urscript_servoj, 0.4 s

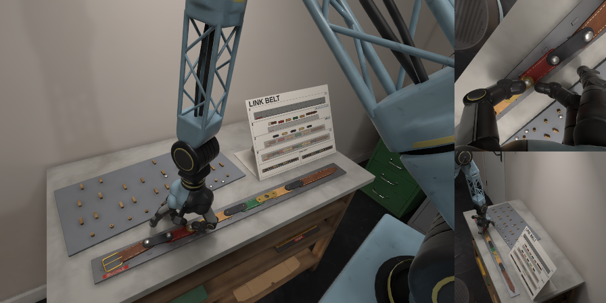R joints 0 42 4 131 -11 3 -16, 549 48 26, 8 5 -100, 85 51 9, 14, tips 0 -20 157, 30 98 175, 0 17 160, -30 97 175. Torso joints 551. Camera 161 298 633, 57 -57 -59, -67 -74 6
servoj([-0.0053, 0.7341, 0.0772, 2.2789, -0.1961, 0.0489, -0.2864])
rq_move(232)
set_thumb([0.000, -0.020, 0.157])
set_index([0.030, 0.098, 0.175])
set_middle([0.000, 0.017, 0.160])
set_ring([-0.030, 0.097, 0.175])
set_torso([0.551])

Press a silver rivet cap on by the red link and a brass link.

servoj([-0.0418, 0.7398, 0.0562, 2.2410, -0.1886, 0.1376, -0.2732])
rq_move(230)
set_index([0.030, 0.097, 0.175])
